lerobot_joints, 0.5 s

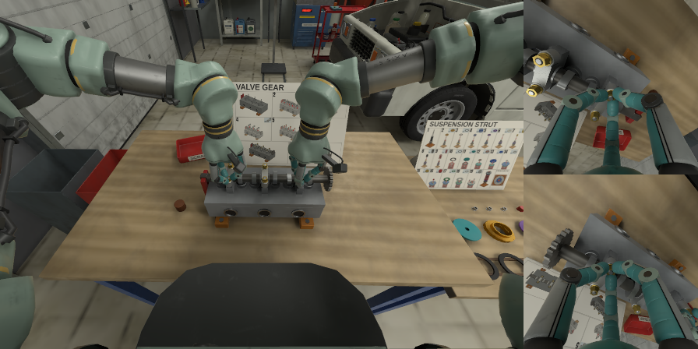R joints 119 25 -122 110 -92 77 139, 453 -110 1013, 0 0 -100, -5 100 0, 7, tips 0 -11 147, 10 5 146, -10 7 146. L joints 113 25 -113 108 -98 85 -157, 456 90 1013, 0 0 -100, -88 48 0, 8, tips 0 12 146, 8 -9 146, -12 -3 146. Torso joints 381. Base. Head 0 48. Camera 106 -1 1414, 67 0 -75, 0 -100 0
{"right_j1.pos": 119.4, "right_j2.pos": 24.8, "right_j3.pos": -121.9, "right_j4.pos": 110.4, "right_j5.pos": -91.6, "right_j6.pos": 76.6, "right_j7.pos": 139.3, "right_grip.pos": 5, "right_thumb_x.pos": 0.0, "right_thumb_y.pos": -11.3, "right_thumb_z.pos": 146.6, "right_index_x.pos": 10.4, "right_index_y.pos": 4.9, "right_index_z.pos": 146.4, "right_middle_x.pos": -10.2, "right_middle_y.pos": 6.6, "right_middle_z.pos": 145.7, "left_j1.pos": 113.0, "left_j2.pos": 24.7, "left_j3.pos": -112.8, "left_j4.pos": 108.2, "left_j5.pos": -98.4, "left_j6.pos": 85.5, "left_j7.pos": -156.5, "left_grip.pos": 6, "left_thumb_x.pos": 0.0, "left_thumb_y.pos": 11.9, "left_thumb_z.pos": 146.0, "left_index_x.pos": 7.7, "left_index_y.pos": -8.5, "left_index_z.pos": 146.0, "left_middle_x.pos": -12.2, "left_middle_y.pos": -3.1, "left_middle_z.pos": 145.6, "t1.pos": 381.3, "forward.pos": 0.0, "left.pos": 0.0, "turn_left.pos": 0.0, "pan.pos": -0.1, "tilt.pos": 47.9}

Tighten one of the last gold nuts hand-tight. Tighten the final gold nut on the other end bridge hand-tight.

{"right_j1.pos": 120.7, "right_j2.pos": 25.1, "right_j3.pos": -121.3, "right_j4.pos": 110.0, "right_j5.pos": -90.4, "right_j6.pos": 78.1, "right_j7.pos": 136.6, "right_grip.pos": 15, "right_thumb_x.pos": 0.0, "right_thumb_y.pos": -21.5, "right_thumb_z.pos": 146.1, "right_index_x.pos": 19.2, "right_index_y.pos": 10.1, "right_index_z.pos": 145.9, "right_middle_x.pos": -18.5, "right_middle_y.pos": 11.9, "right_middle_z.pos": 145.7, "left_j1.pos": 114.3, "left_j2.pos": 24.7, "left_j3.pos": -112.3, "left_j4.pos": 107.9, "left_j5.pos": -97.5, "left_j6.pos": 86.7, "left_j7.pos": -156.2, "left_grip.pos": 15, "left_thumb_x.pos": 0.0, "left_thumb_y.pos": 21.9, "left_thumb_z.pos": 145.9, "left_index_x.pos": 18.0, "left_index_y.pos": -12.9, "left_index_z.pos": 146.1, "left_middle_x.pos": -20.5, "left_middle_y.pos": -9.0, "left_middle_z.pos": 145.6, "t1.pos": 381.4, "forward.pos": 0.1, "left.pos": 0.0, "turn_left.pos": 0.0, "pan.pos": -0.2, "tilt.pos": 47.8}
